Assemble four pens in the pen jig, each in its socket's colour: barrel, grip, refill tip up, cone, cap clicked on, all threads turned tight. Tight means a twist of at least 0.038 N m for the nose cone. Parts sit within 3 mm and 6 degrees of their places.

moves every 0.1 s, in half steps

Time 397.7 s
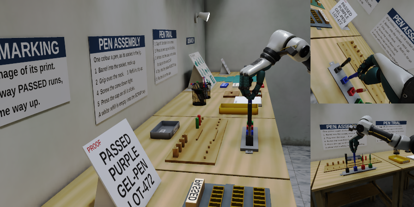C511 R579551539491600503402491485000t515541624i524553625m506551624r490541564l479539558e672536578

R501512498t501507498i499497499r500500497
R503518499t501507498m500497499r500500497l500500497
R503520499t501507498i499496499r500500497
R503520499t501508497i499495498m500496498l500501498
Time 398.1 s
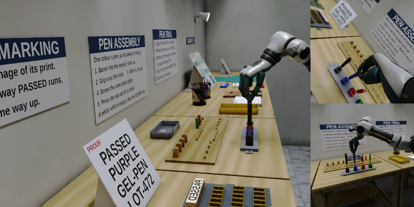C511 R579552538489599502402490485000t515543623i524554625m506551625r490540561l479539555e672536578

R503518499r500500497l501501498
R503508499l501501498
R503496499
R503496499r500501498l500501498
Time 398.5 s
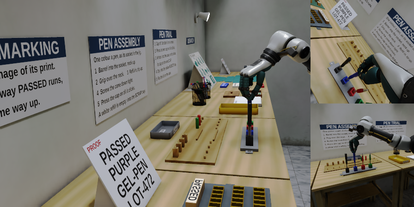C511 R579551539491600502402491485000t515543623i524554625m506551624r490540558l479540553e672536578

hold
hold
Rr499501499l499501499
R503498499
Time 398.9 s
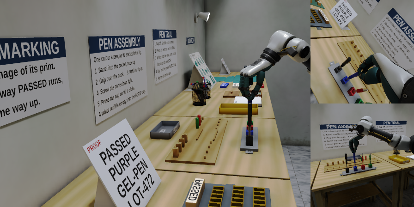C511 R579551539491600503402491485000t515543623i524554625m506551624r490542557l478541551e672536578

Rt501506498i499496499m500497499
Rt501499500i499501500m500503500r500500503l500500502
Rt500490501i501507500m500510501r500499504l501498504
Rt500487501i501510500m500513501r500498508l501498507
Rt500487501i500509500m501512501r500499506
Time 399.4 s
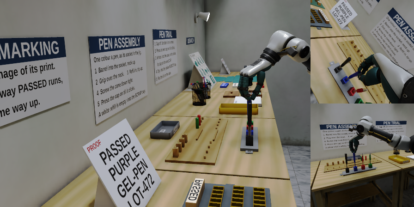C511 R580551539491600503402491485003t515539623i524557625m506556624r490541560l478540554e672536578

Rt500493501m500506501l501499504
Rt500498500m500501500r500500502l500500502
Ri499500500
R501500498i500499500r500500501l500500501
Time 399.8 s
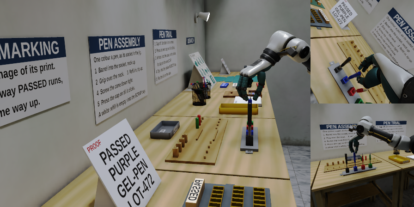C511 R579552539491600503402491485020t515530624i524565625m506564625r490540565l478539559e672536578

R501510498
R503516499
hold
hold
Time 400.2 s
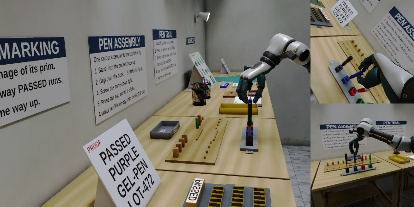C511 R579554539491600503402491485019t515530624i524564625m506564625r490540566l478539560e673536578

hold
Rt500504500i500496500m500495500
hold
Ri500496500m500495500
R501498498t500503500i500496500m500495500
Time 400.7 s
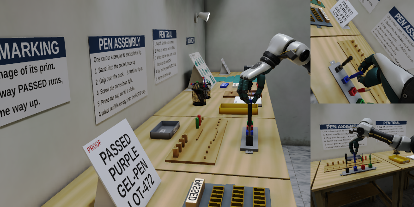C511 R579554539491600503402491485011t515534624i524560625m506559625r490540566l478539560e673536578

Rt500503500i500496500m500495500
Rt500501500i500495500m500495500
Ri499500500m500499500
Rt500506498i499499499m500498498r500500499l501500499
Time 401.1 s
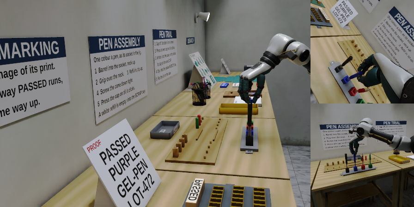C511 R579554539491600503402491485008t515533625i524557626m506556626r490540566l478539560e673536578

Rt501511497i499498499m500497498r500500497l501500497
Rt501512496i499495498m500495497
R503494499t501510497r500500497l501500497
R503486499i499493498m500494498r500500497l501500498
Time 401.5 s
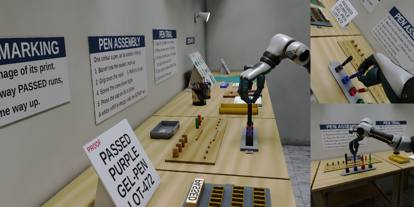C511 R579554539491600503402491485006t516536624i524558625m506556625r490540563l479539557e673536578

R503482499i499494498l501500498
R501486498t500510497r500500497l500500498
hold
Rr500501497l500500498
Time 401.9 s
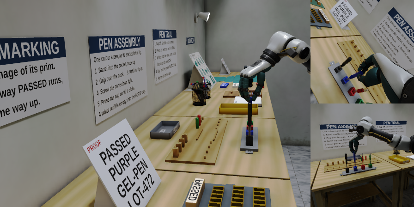C511 R579552539491600503402491485006t515536624i524557625m507555625r490540560l479539554e672536578

hold
hold
Rr500501498l500501499
hold
hold
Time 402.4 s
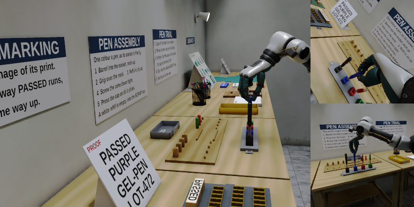C511 R579552539491600503402491485006t515536624i524557625m507555625r490542557l478540552e672536578

R503506499t501510497r500501499l500501499
R503512499
R503510499
R503502499
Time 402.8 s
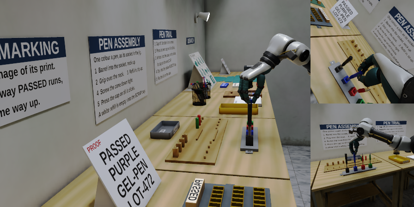C511 R579554539491600503402491485006t515536624i524557625m507555625r490542556l478541551e673536578

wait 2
Rt501508498i499496499m499497498
Rt500503499i500499499m500499499
Rt500499500i500501500m500501500
Rt500497500i500503500m501503500
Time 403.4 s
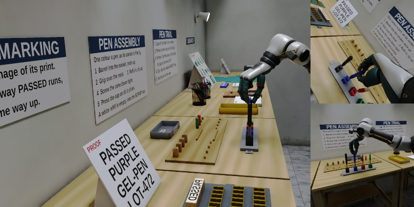C511 R579554539491600503402491485008t515534624i524558625m506556625r490542556l478541551e673536578

Rt500495500i500505500m500505500
Rt500492500i500507500m500511500r500500503l500500503
Rt500496500m500508500r500499504l500499503
Rm500504500r500498507l501498506
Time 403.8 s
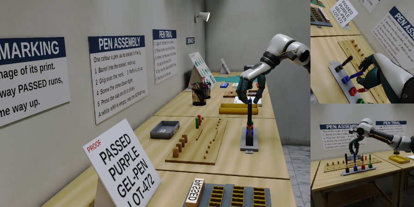C511 R579555539491600503402491485022t515528624i524565625m507565625r490542559l478541553e673536578

R501494498
R501476498r500500504l500500503
R498460503r500500502l500500502
R482460531r500500502l500500502
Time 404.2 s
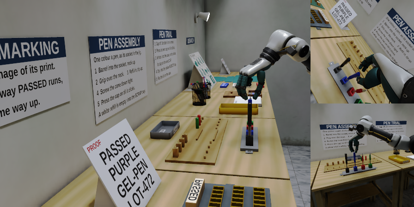C511 R579550539491600502402491485022t515528624i524566625m507565625r490541564l478539558e671536578

R463472562
R449486584
R444496592498500499500r500500501
R444502592
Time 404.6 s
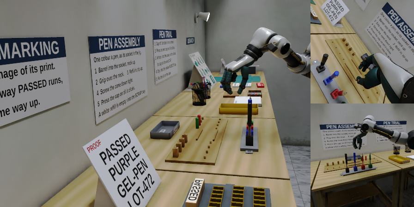C511 R567548556491600502401492485022t515528624i524566625m507565625r490540566l478539559e660532597

R445506590498500499500
R447516587
R448526585498500499500
R449538584
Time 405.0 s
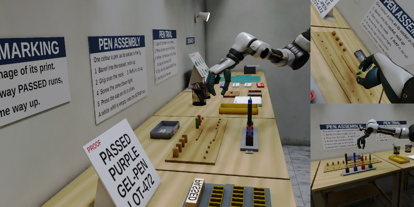C511 R556553574493600501401493485022t515528624i524566625m507565625r490540566l478539559e652523617

R450546582498500499500
R452554579
R453556574498502499500
R457554568
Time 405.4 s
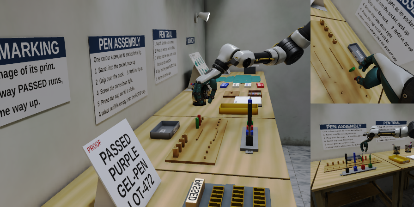C511 R545565590494600500401494486022t515528624i524566625m507565625r490540566l478539559e648517623

R464550558500500500500
R480538534500500500500
R494526513
hold
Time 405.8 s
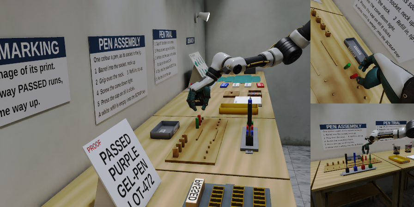C511 R541572597495600499401495486022t515528624i524566625m507565625r490540566l478539559e646517620

R504500498
hold
hold
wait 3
R501514498
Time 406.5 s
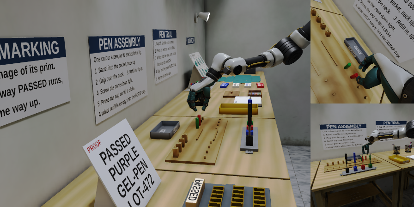C511 R541573597494600499401494486022t515528624i524566625m507565625r490540566l478539559e646517620

R501532498
R503540499
R503534499
R504520498
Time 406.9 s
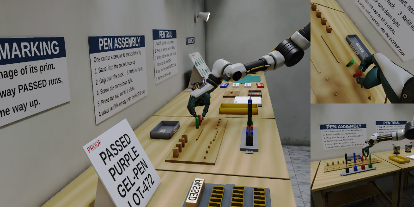C511 R541580597495600499401495486022t515528624i524566625m507565625r490540566l478539559e646519615

R501504498500500500500
R503498499
hold
hold
Rt500504500i500495500m500495500
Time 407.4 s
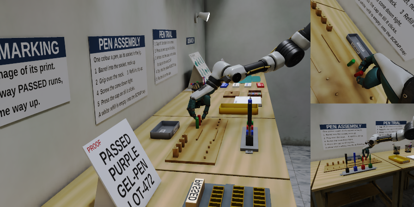C511 R541581597495600499401495486022t515528624i524566625m507565625r490540566l478539559e646519615

hold
Rt500504500i499495500m500495500
Rt500504500i499495500m500495500
Ri500495500m500495500
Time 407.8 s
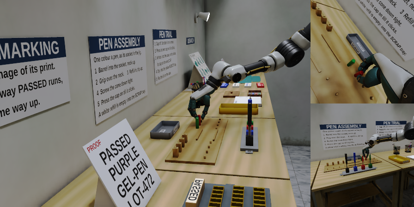C511 R541581597495600499401495486012t516533624i524560625m507559625r490540566l478539559e646519615

Rt499503500i500495500m500495500
Rt499499500i500494500m500499500
Rt500501499i500499499m500499499
Rt501506498i499498498m499497498r500500499l500500499
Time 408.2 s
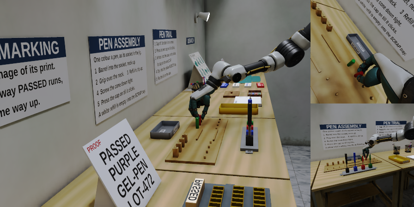C511 R541581597495600499401495486008t515533625i524555626m507557626r490540566l478539559e646519615

Rt501512497i499498498m499495498r500500497l501500497
R503490499t501509498m500496499
R503478499r500500497
R501468498t500506498m500496498r500500497l500500498
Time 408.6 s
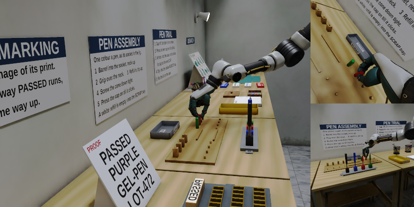C511 R541580597495600499401495486006t516535624i524556625m507557626r491540563l479539557e646519616

R501464498t500507498i499496499m499495498l500500498
R503470499r499500497l500501498
Rr499500497l501501498
R503494499t500508498l500501498
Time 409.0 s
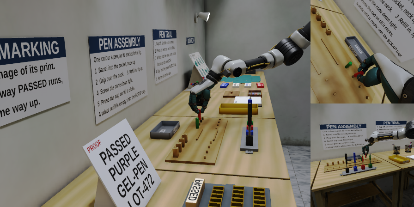C511 R541575597495600499401495486006t515535624i523556625m506556625r490540560l479540554e646518618

Rr500501497l500501498
Rl500501498
R504494498
R512482489t500509497r500501499l500501499
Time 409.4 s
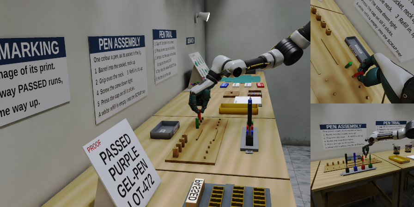C511 R541575597495600499401495486006t515535624i523556625m506556625r490541557l478541552e646518618

R522466478
R536446464r500502499
R547432454
R553424446502498501500t500510497i499495498m500494497
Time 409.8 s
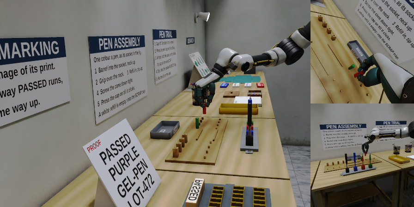C511 R547566590494600500401494486006t515535624i523556625m506556626r490543556l478542551e649517624

R554420444
R555422443501500498500
R555424443501500498500
R558432438503500499500
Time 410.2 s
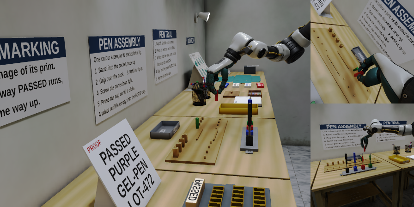C511 R558550579494600501401494485005t515535624i523555625m506556625r490543556l478542551e652516628

R563442434
R569458426503500499500
R571474422504500501500
R574490422506500502500
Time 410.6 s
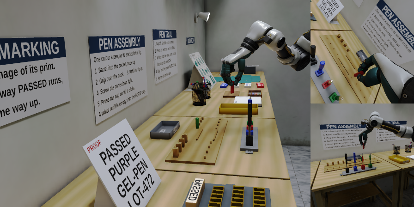C511 R570542568493600502401494485005t515535624i523555625m506556625r490543556l478542551e657526615

R571498425506500502500
R555506443
R534512463503498499500
R516508484
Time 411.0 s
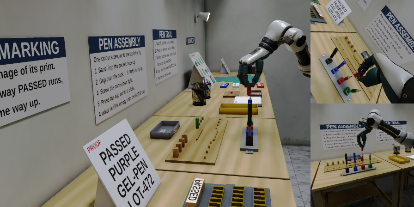C511 R583542555492600506401493485005t515535624i523555625m506556625r490543556l478542551e669536595

hold
hold
R501498498
hold
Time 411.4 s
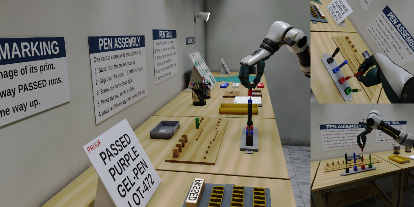C511 R584543554492600506401493484005t515535624i523555625m506556625r490543556l478542551e669536594

hold
hold
hold
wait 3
R501512498503500499500
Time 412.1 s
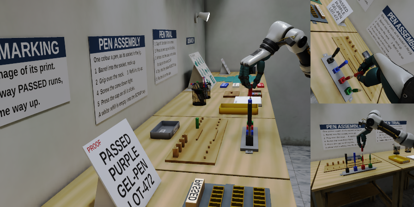C511 R584544554492600506401493484005t515535624i523555625m506556625r490543556l478542551e669536594

R501526498
R504540498
R504544498
R503538499
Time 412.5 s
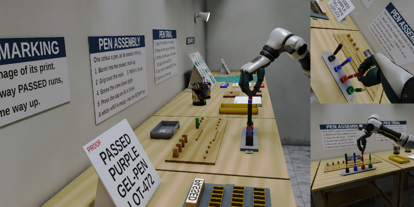C511 R584550554493599507401494484005t515535624i523555625m506556625r490543556l478542551e673537594

R501524498
R501512498
hold
Rt499510497i499497499
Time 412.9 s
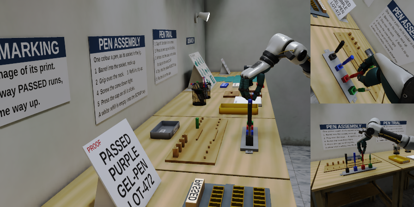C511 R584555554493599507401494484005t515535624i523555625m506556625r490543556l478542551e674537595

hold
hold
Rt500505498i500498499m500497498
Rt501500500i500499500m500499500
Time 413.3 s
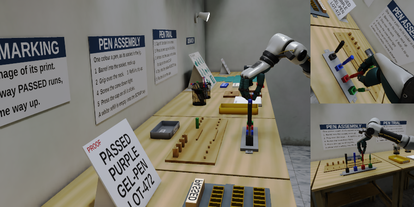C511 R584555554493599507401494484006t515535624i523556625m506556625r490543556l478542551e674537595

Rt500498500i500502500m500502500
Rt500497500i500504500m500504500
hold
Rm500502500
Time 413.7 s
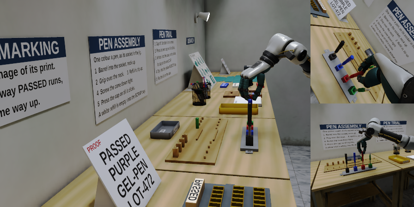C511 R584555554493599507401494484012t515532624i523559625m506560625r490543556l478542551e674537595

Ri500502500m500502500r500499502l500500502
Rr500498506l501498505
R501492498r500499504l501497505
R501486498i500501500r500499503l501498505
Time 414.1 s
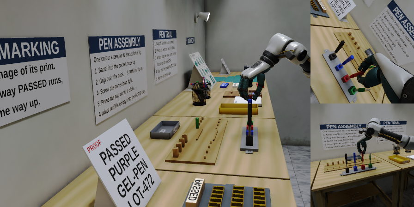C511 R584555554493599507401494484014t515532624i524561625m506561625r490541561l479540555e674537595

R502480501r500498503l500500503
R502478501r500498504l500500502
R500482500l500500502
R501490498
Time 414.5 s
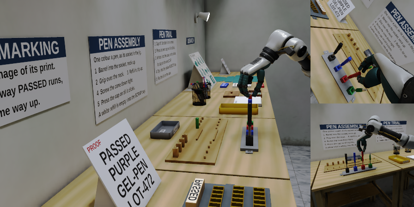C511 R584551554493599507401494484015t515532624i524561625m506561625r490539564l479539559e673537595

Rr500501501
Rr500501501
hold
Rt500504500i500497500m500495500
hold
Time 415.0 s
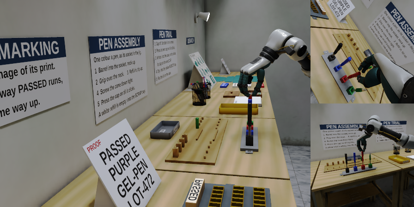C511 R584551554493599507401494484011t515533624i524560625m506559625r490540566l479539559e673537595

Ri500496500m500495500
Rt500504501i500496501m500495500
Rt500503500i500496500m500495500
Rt500504500i500495500m500495500
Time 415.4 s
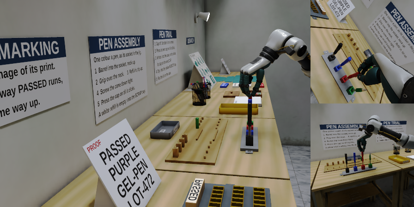C511 R584551554493599507401494484002t515537625i524556626m506553626r490540566l479539559e673537595

Rt500506500i500494500
R501504498t500504499i500498499m500499499
R501512498t501508497i499497498m500497498r500500498l500500498
R503518499r500500497
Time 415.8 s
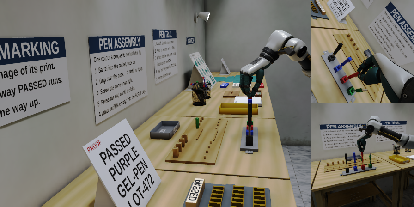C511 R584551554492599507401493484000t515539624i524554626m506552625r490540565l479540559e673537595

R503520499l501500497
R503520499m500498499r500500497
R503516499t501506498l501501498
R503506499502502497500i499497499r500501498l500501498
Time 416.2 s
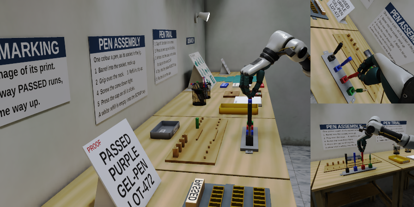C511 R584552554491599507402492484000t515540624i524555625m506551625r490540562l479540556e673537595

R503496499
R501494498501500498500
hold
Ri499496499r499501499
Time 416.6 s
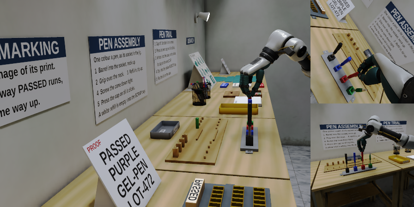C511 R584552554492599507401494485000t515540624i524555626m506551625r491541560l479541555e673537594

hold
R504498498i499495498
Rt500502499i499498499
Rt500499500i500501500m500501500r501500500
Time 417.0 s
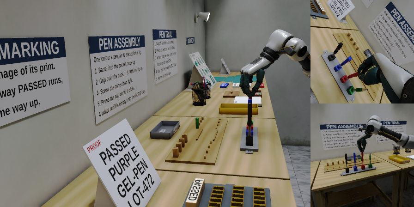C511 R584551554492599507401494485000t515541623i524555625m506551625r490542560l479541555e673537594

Rt500497500i500503500m500503500
Rt500495500i500505500m500505500
Rt500490501i500509500m500513501r500499502l500500501
Rt500492501i500509500m500514501r499498503l500500502
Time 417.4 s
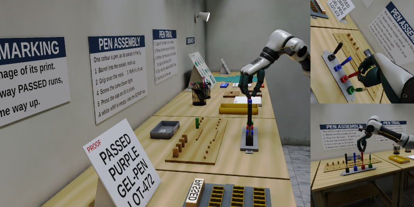C511 R584552554492599507401494485012t515534624i524562625m506559625r491541561l479541555e673537594

Ri500507500m500513501r499499505l500500502
Ri500501500m500503500
R501502498t500499500m500498500r500500502l500500502
R501512498i500498500r500500501
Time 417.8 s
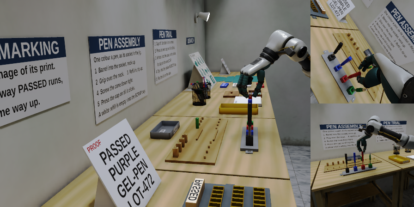C511 R584552554492599508401494485019t515531624i524565625m506565625r490540565l478541557e673537594

R501516498r500500501
Ri500499500l500499501
hold
hold
Rt500504500i500495500m500495500l501499501
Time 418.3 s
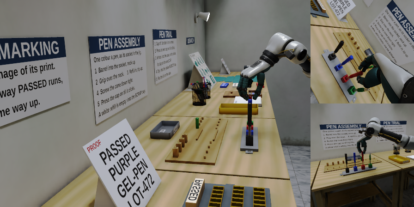C511 R584554554493599507401494485019t515530624i524564625m506564625r490540566l478540559e674537595

hold
Rt500504500i500495500m500495500
Rt500504500i500494500m500495500
Rt500504500i500495500m500495500
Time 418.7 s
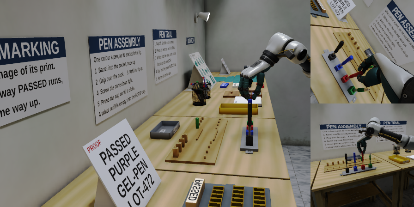C511 R584554554492599507401494485008t515534625i524557626m506558626r490540566l479539560e674537595

Rt500499500i499494500m500495500
Rt500504499i499498499m500499499
Rt501509497i499497498m500498498r500501498l500501498
Rt501515495i499497497m500497497r500500497l501500497
